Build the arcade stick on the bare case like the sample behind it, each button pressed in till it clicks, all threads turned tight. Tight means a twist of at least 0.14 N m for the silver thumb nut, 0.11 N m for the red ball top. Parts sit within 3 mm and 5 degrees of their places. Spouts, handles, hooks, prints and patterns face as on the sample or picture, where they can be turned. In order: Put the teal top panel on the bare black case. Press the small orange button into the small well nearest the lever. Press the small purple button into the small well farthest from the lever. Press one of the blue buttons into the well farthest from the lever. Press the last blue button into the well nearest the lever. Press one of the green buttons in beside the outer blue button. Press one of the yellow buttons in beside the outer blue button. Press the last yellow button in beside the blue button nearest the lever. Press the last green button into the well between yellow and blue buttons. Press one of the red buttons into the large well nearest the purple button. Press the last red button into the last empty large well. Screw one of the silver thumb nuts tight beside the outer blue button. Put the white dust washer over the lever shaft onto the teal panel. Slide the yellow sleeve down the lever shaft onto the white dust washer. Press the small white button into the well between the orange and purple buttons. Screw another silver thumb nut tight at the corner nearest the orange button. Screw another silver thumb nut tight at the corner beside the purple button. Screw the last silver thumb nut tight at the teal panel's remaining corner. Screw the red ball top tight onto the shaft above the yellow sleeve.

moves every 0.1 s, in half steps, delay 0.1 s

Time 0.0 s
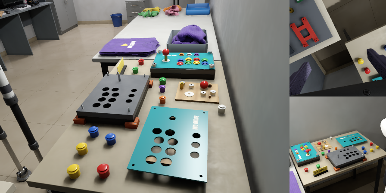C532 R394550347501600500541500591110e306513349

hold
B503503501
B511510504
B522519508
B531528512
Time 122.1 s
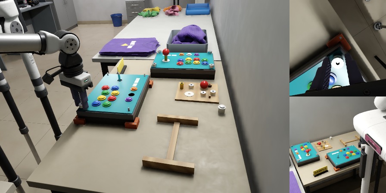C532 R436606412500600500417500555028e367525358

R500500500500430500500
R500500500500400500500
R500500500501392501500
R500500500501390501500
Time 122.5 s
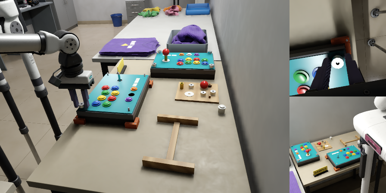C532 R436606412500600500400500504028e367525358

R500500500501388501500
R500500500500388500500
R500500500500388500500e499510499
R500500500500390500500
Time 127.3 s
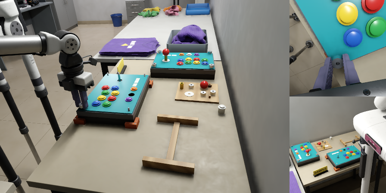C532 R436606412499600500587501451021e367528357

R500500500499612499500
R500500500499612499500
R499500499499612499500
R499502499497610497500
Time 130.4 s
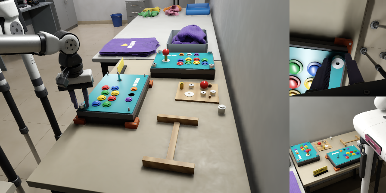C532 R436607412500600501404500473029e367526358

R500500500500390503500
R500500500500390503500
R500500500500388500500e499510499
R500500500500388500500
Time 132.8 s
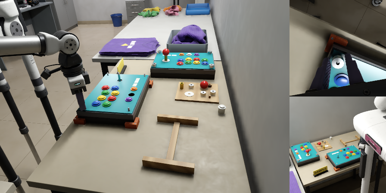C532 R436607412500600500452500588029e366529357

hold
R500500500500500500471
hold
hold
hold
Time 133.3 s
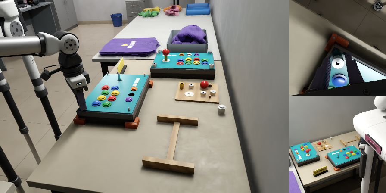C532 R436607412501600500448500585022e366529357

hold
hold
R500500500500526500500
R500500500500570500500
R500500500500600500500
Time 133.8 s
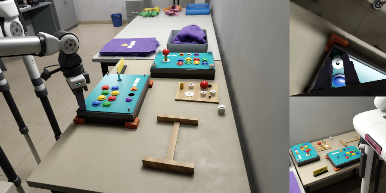C532 R436607412501600500455500589020e366529357

R500500500499610499500
R501500499499610499500
R501500499499610499500
R501500499499612499500e501506499
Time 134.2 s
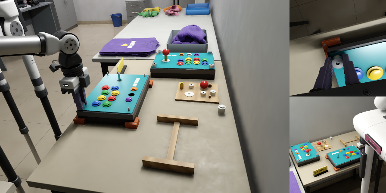C532 R436607412500600500531500595020e366528357

R500500500499612499500
R500500500499610499500
R500500500499610499500
R500500500501612499500
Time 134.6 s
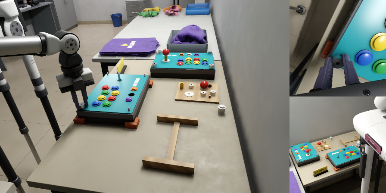C532 R436607412500600499591500541020e367529357

R500500500501612499500
R500500500499612499500
R500500500499610499500
R500500500499610499500
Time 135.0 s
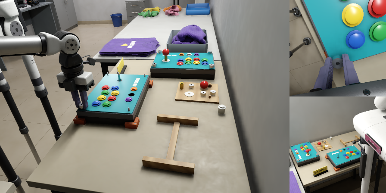C532 R436607412500600500592500460019e367528357

R500500500499612499500
R500500500499612499500
R500500500499610499500e496502498
R500500500499612499500
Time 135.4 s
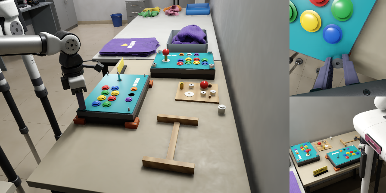C532 R436607412499600501532501405019e367527357

R500500500499612499500
R500500500500462500500
hold
hold
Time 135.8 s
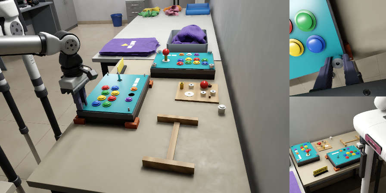C532 R436607412500600501485501401020e367528357

hold
hold
R500500500500498500510
R500500500500498500509
hold
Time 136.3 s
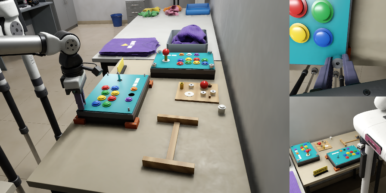C532 R436607412499600501508501400019e367528357

hold
hold
hold
R500490500
R501468501500502500500
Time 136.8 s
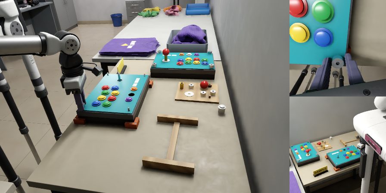C532 R436607412499600501509501400028e367528357

R517452506500506500500
R546452515500516500500
R574464524500524500500
R594484531500526500500
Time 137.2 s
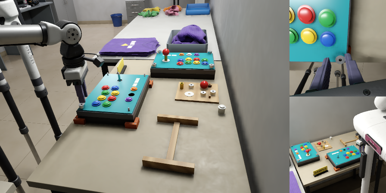C532 R440598413499600500503500400028e371523358

R602500534500528500518
R603510533500528500500
R602514531499528499500
R601514532499528499500
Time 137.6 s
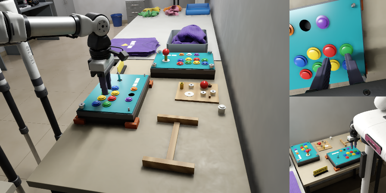C532 R462597420499600501482500402028e395522362

R601514532499528499500
R602514531500528497500
R603514533500528497500
R601516532499528499500
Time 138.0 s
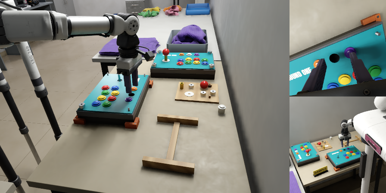C532 R484600427499600500462500408046e415525371

R601516532499528499500
R602514531500528497500
R601514530500528497500
R601516530499526499500
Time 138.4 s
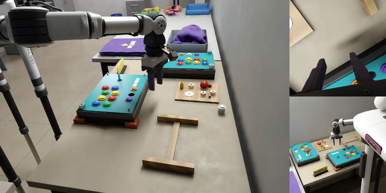C532 R506603434499600501443500418046e433529384

R595516529500526500500
R587518526500524500500
R573518520499520499500
R557518515499516499500
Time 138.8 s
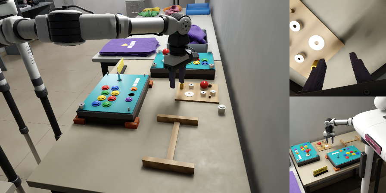C532 R527606441499600501428500430046e447535401

R542518510499512499500
R525518507
R511514503
hold
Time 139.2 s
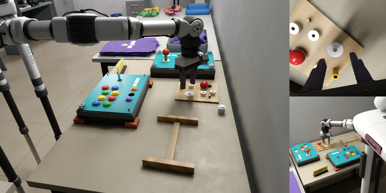C532 R537610444499600500422499437046e453540413

hold
hold
R504516496
R507530493
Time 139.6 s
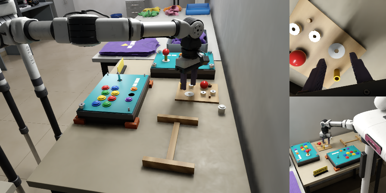C532 R537611444499600500423500437046e453540413

R506534495
R503528497
R500522500
R500514500
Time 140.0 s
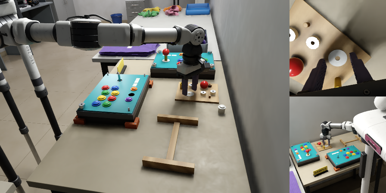C532 R538617443499600500422500437046e454544415

R500508500
hold
hold
R500502500
R500500500500500500460
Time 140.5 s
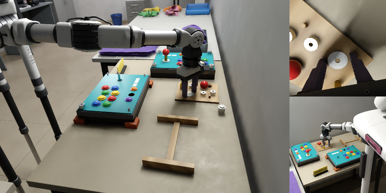C532 R538619443500600500423500437046e454545415

R500500500500500500460
R500500500500500500460
hold
R500500500500500500463
hold
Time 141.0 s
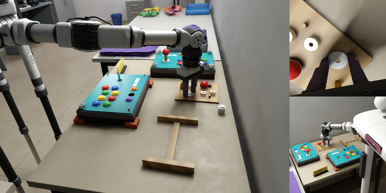C532 R538619443500600500423500437036e454545414

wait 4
R496478501500496500500
R490456504500490500500
R471440507500484500500
R450438511500480500500
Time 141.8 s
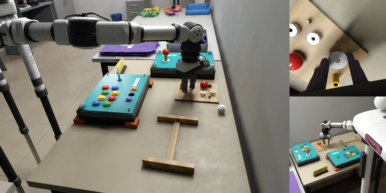C532 R536613443500600500426500433036e453542413

R430444516500476500500
R414456522501474501500
R407466526501474501500e461474440
R404474526500474503500e460476447
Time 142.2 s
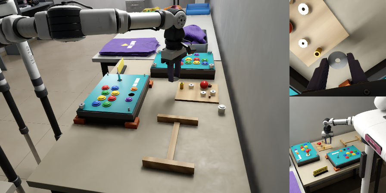C532 R520601447501600500439500421036e446532400

R403480524500472503500
R401480526501472501500
R401478526501474501500
R401480526501474501500
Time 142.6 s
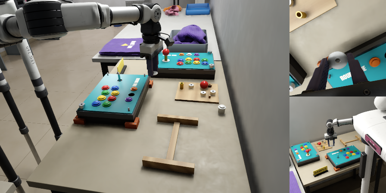C532 R499597453501600500457500410036e437526389

R403482524501474501500
R406482524500474503500
R413484523500476503500
R424490521500480500500
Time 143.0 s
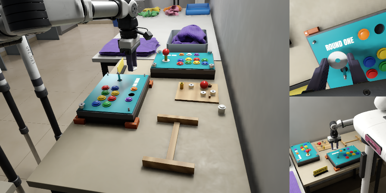C532 R478593458500600500475500403036e430521383

R438496516500484500500
R451500512501488501500
R470506509501492501500
R484510506
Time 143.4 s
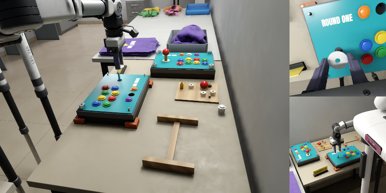C532 R465592461500600500486500401036e426519381

hold
R499502501
hold
hold
R500506497e501508499
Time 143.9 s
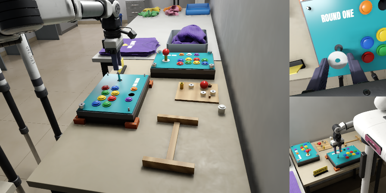C532 R464593461500600500486500401036e426520381

R500512494e500514494
R502516496
R500516497
R501514499
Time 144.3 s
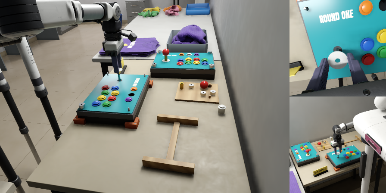C532 R464596461500600500486500401036e426522380

R500512500
R500514500
R500516500
R500516500
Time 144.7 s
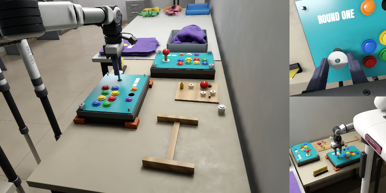C532 R464599461500600500486500401036e427523380

R500514500
hold
hold
R500500500
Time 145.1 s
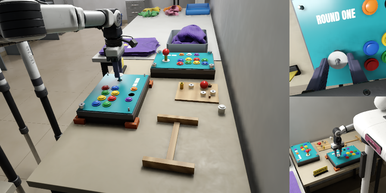C532 R464601461500600500486500401036e427524380

hold
R500502500
R500510500
R500520500
R500526500
R500524500
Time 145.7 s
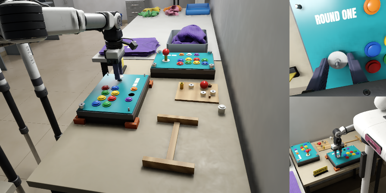C532 R464604461500600500486500401036e428525380

R500518500
R501512499
hold
R500502500
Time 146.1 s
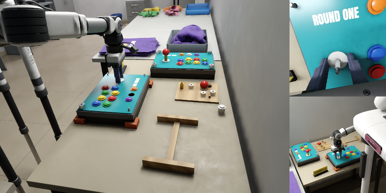C532 R464607461500600500486500401036e428528380

hold
hold
R500502500500500500510
R500502500500500500507
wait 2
R501492501
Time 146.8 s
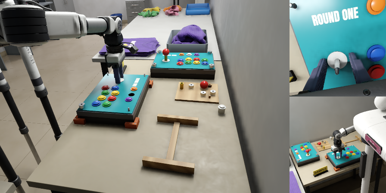C532 R464607460500600500486500401043e428528380

R506472500
R526458498
R553458495
R578472493499500501481
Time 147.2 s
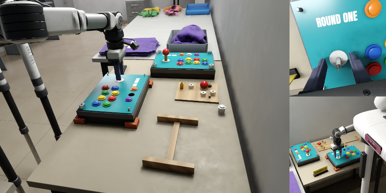C532 R466602460500600500486500401043e428525380

R592486494
R598496494
R599502493
R601506491
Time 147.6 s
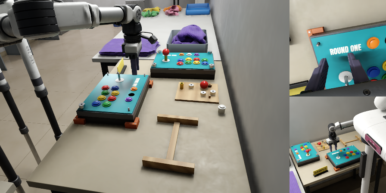C532 R485598459499600500486500401032e434525386

R601506491
R599508493
R597508493
R589508494
